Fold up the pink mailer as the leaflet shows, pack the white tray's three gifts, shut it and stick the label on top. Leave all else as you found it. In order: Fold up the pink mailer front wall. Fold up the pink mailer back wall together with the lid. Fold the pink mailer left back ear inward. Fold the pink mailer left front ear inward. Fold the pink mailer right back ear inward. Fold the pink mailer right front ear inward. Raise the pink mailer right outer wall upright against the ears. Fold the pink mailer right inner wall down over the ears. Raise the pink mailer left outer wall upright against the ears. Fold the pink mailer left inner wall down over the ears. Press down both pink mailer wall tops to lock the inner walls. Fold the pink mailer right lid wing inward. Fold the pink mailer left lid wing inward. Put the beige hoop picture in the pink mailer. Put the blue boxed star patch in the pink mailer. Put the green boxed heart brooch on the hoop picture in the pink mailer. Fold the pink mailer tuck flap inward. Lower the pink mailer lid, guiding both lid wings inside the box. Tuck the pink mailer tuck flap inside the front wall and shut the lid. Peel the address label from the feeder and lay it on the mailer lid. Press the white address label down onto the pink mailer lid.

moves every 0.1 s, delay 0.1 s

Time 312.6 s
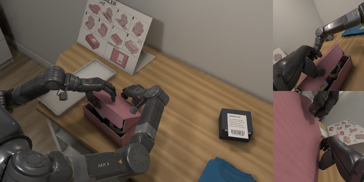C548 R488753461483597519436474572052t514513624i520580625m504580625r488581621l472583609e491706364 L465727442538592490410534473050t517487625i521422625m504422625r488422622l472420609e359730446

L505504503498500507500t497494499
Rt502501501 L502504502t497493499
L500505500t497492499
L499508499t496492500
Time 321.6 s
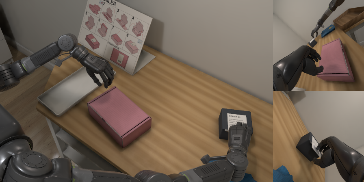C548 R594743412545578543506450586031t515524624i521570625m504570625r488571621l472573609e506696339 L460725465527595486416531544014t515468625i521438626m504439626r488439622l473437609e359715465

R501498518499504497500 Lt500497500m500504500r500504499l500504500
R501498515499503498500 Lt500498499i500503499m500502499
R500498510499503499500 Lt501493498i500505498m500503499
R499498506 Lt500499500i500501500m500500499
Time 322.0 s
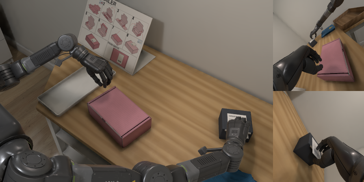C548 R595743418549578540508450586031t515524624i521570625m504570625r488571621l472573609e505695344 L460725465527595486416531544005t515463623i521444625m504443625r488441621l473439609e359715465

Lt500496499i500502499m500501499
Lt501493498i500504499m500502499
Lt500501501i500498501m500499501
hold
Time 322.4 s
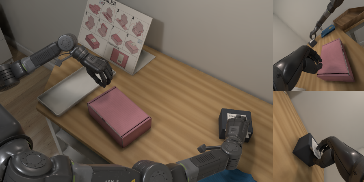C548 R595743418549578540509450586031t515524624i521570625m504570625r488571621l472573609e505695345 L460725464527595486416531544003t516462623i521444625m504443625r488441621l473439609e359715465

R498498499500501499500t500505500i500495500m500495500r500496500l500495500 Li500496501
hold
R498497498500501499500i500495500m500495500r500496500l500495500
Rt500503500i500495500m500495500r500496500l500495500
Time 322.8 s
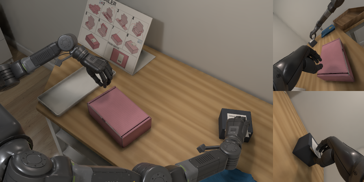C548 R595743418550577539509450586022t515528624i521566625m504565625r488567621l472568609e505697343 L460725465527595486416531544008t515464625i521442626m504442625r488441621l473439609e359715465

R498497498500499500500t500503500i500495500m500495500r500496500l500495500
R498497498t500503500i500494500m500495500r500496500l500495500
R498497497500499501500t500503500i500493499m500495500r500496500l500495500
R498498497500499501500t500503500i500493499m500495500r500496500l500495500
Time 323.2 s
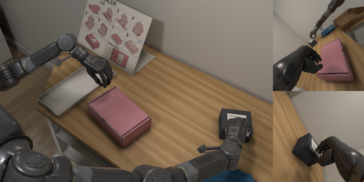C548 R594742417549578540508450586012t515532624i521560626m504558625r488561621l472561609e505697341 L460725465527595486416531544008t515464625i521442626m504442625r488441621l473439609e359715465

R499498497t500504500r500495500
R499498497501498500500t500504500r500496500
Rt500504500i500499499r500497500
R499498498500499501500t500501500i500498499r500496500l500497500
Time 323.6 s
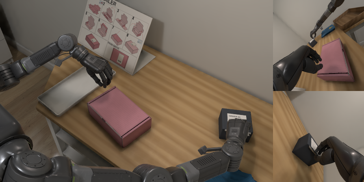C548 R594742416548577542507449586006t516536624i521559626m504555625r488556621l472558609e506696342 L460725465527595486416531544008t515464625i521442626m504442625r488441621l473439609e359715465

Rt500504498i500495498m500499499r500495500l500495500
Rt500505498
R498496500500499500500i500494499m500498500r500497500l500497500
R499493502499499500500i500494499
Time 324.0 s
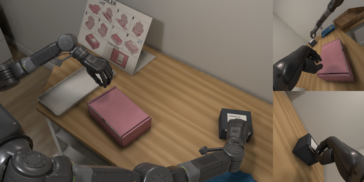C548 R594742416547578542507450586002t516540623i521558625m504554625r488552622l472553609e506695342 L460725465527595486416531544008t515464625i521442626m504442625r488441621l473439609e359715465

R499488504498499500500m500499500
R500484507497499501500t500503499i500495498m500499499r500499500l500499500
R500482507497499501500t500501500i500498499
R500480508497499501500r500499500
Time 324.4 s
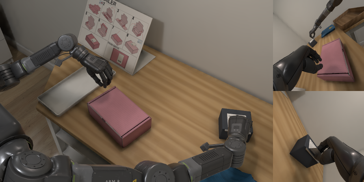C548 R595737418545580540506453588000t516540623i521554624m504554624r488550622l472552609e507692344 L460725464527595486416531544008t515464625i521442626m504442625r488441621l473439609e359715465

R499482507496499501500t500501500m500499500
R500481507497499501500t500503499
R500481505497499501500t500504499i500498500
R499481504497499501500t500502500
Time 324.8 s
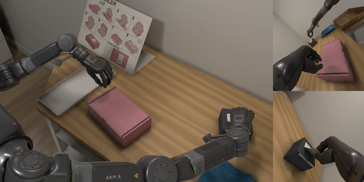C548 R595730421543583536505458590000t516541623i521554625m504553625r488550622l472552609e509687345 L460725465527595486416531544008t515464625i521442626m504442625r488441621l473439609e359715465

R498480503497498501500t499500500
R498481502t500501499
R499481500499498501500t500502499
R499481498499498501500t500502500m500499500r500499500l500498500
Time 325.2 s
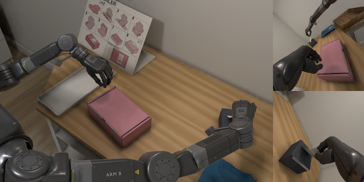C548 R596722422541584535504460592000t516540623i521553625m504553625r488550622l472552609e510683345 L460725464527595486416531544008t515464625i521442626m504442625r488441621l473439609e359715465

R498480498499498502500t500501500
R498481498t500503500
R491484501500498502500t500503499e504493489
R479489504500497505500m500499500r500499500e504499478
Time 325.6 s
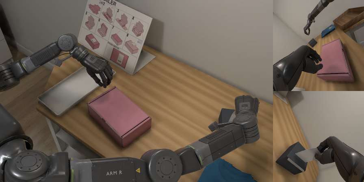C548 R595717421539585535503461592000t516540623i521553625m504553625r488549622l472550609e511679343 L460725465527595486416531544008t515464625i521442626m504442625r488441621l473439609e359715465

R469493507499499505500t500501500
R464495509500503503500
R461495510501506500500t500499500
R459495511501507500500i500499500
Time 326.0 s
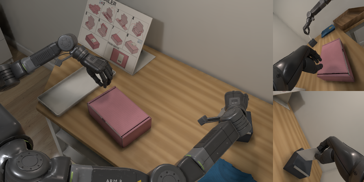C548 R580715425537587533508461592000t516539624i521553625m504553625r488548622l472550609e513680328 L460725464527595486416531544008t515464625i521442626m504442625r488441621l473439609e359715465

R457496512501507500500t500499500
R455495513502507501500i500501500
R454495513502507501500t500499500
R454495512501507500500
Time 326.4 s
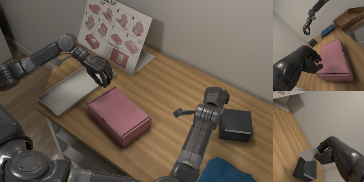C548 R562714430539587531517460590000t515538624i521554625m504552625r488548622l472550609e513677320 L460725465527595486416531544008t515464625i521442626m504442625r488441621l473439609e359715465

R454495512501508499500
R451495513502509499500t500502500i500499500
R450496514503510499500t500504499i499497499m500499499
R449497514503510498500t500505499
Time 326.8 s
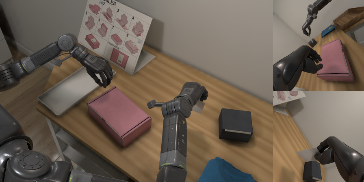C548 R545713434544585528526458587000t515539624i521553625m504552625r488548622l472550609e511685321 L460725465527595486416531544008t515464625i521442626m504442625r488441621l473439609e359715465

R450498513503509497500t500503499i500498500m500499500
R450500513504509497500t500501500i500499500
R450502513505509496500
R449503513506509496500t501500500e487526529
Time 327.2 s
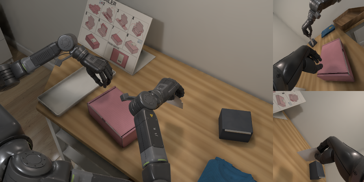C548 R525713439551582527535452580000t515539624i521553625m504552625r488548622l472550609e507695329 L460725465527595486416531544008t515464625i521442626m504442625r488441621l473439609e359715465

R449503512506509495500t500501500r500499500l500499500e484526533
R449504512506509495500e481526536
R449505513505509495500t499500500i501500500e477527539
R450504513505509495500e474524541
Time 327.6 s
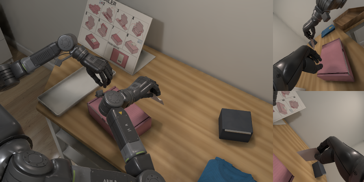C548 R503715444560575527542442570000t515538624i521553625m504552625r488547622l472549609e500705342 L460725465527595486416531544008t515464625i521442626m504442625r488441621l473439609e359715465

R449504512505509495500e471522542
R452503511505508496500e470519539
R463502509504506497500i499500500e475514530
R476501505503505498500e482508520
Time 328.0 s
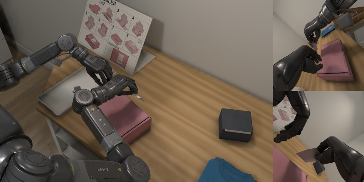C548 R486716449567570525545435561000t515538624i521553625m504551625r488547622l472549609e488713357 L460725465527595485416531544008t515464625i521442626m504442625r488441621l473439609e359715465

R489501502
Rm500501500
hold
hold
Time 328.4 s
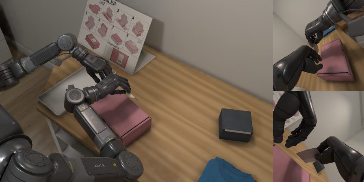C548 R484716449567570524546435560000t515538624i521553625m504552625r488547622l472549609e486714360 L460725465527595485416531544008t515464625i521442626m504442625r488441621l473439609e359715465

R500498498500500499500
hold
R499500499
R498505500498503499500
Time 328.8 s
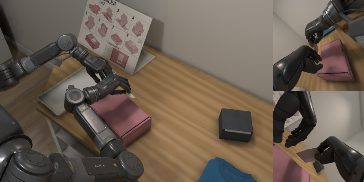C548 R484716449568569524546434560000t515538624i521553625m504552625r488547622l472549609e486714360 L460725465527595485416531544008t515464625i521442626m504442625r488441621l473439609e359715465

R495509499497506497500
R490511497497507496500
R487511494498506496500
R486511490500504497500
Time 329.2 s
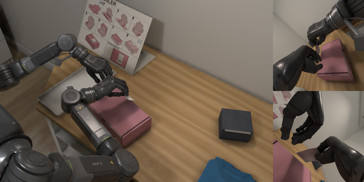C548 R480721448573566515548434558000t515538624i521553625m504552625r488547622l472549609e481717363 L460725465527595485416531544008t515464625i521442626m504442625r488441621l473439609e359715465

R486510488502502498500
R486511487503501499500e489513493
R487512488503501499500e484517490
R487513489503501499500e481520487
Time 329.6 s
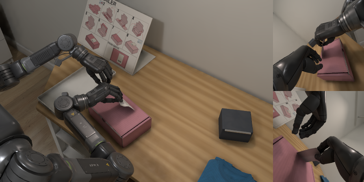C548 R475725443575565516548431555000t515538624i521553625m504552625r488547622l472549609e477722361 L460725465527595485416531544008t515464625i521442626m504442625r488441621l473439609e359715465

R489513490503501498500e481518487 L502500498
R489516490503501498500e484516487 L508503493
R491516491503501498500e484514487 L516505487500501500500
R492518492503500499500e484514486 L525509481500502500500
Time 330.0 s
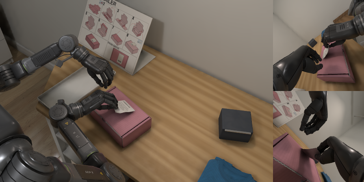C548 R470732440576562518546428551000t515538624i521553625m504552625r488547622l472549609e470728355 L464727462527595485416531545008t515464625i521442626m504442625r488441621l473439609e362715464

R494517493504500499500e487511488 L530511478501503500500
R496515495503500499500 L532512476501503500500
R497510497502500499500 L532512476500503500500
R498505498 L530515476
